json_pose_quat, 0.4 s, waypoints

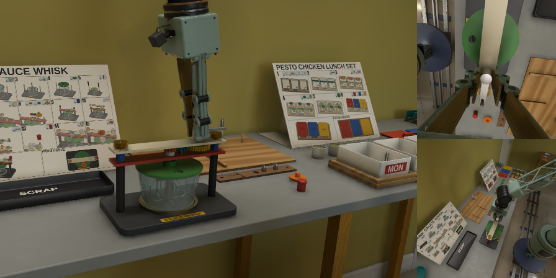R 189 -595 1047, -16 0 -99, -1 -100 1, 25. Base. Camera 651 259 1303, -48 -83 -28, -87 48 6
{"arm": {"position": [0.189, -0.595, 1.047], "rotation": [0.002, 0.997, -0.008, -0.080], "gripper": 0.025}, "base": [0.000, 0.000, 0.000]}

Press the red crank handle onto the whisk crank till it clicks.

{"arm": {"position": [0.189, -0.595, 1.055], "rotation": [0.002, 0.997, -0.008, -0.073], "gripper": 0.042}}
